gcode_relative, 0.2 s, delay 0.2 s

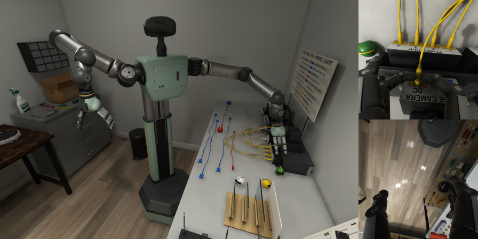R 269 -469 366, 0 0 -100, 42 91 0, 126, tips 0 -75 145, 23 74 147, 0 74 147, -23 74 147. L 633 507 99, 21 17 -96, -66 75 -2, 4, tips 0 12 128, 23 -81 144, 0 -10 130, -23 -81 144. Base. Camera 1086 -478 764, -77 44 -46, 51 86 -2

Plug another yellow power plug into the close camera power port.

T1 G91 G1 X-0.1 Y-0.4 Z-0.1
T2 G91 G1 X3.1 Y3.5 Z0.1 A0.0 B0.0 C0.0 S0.0
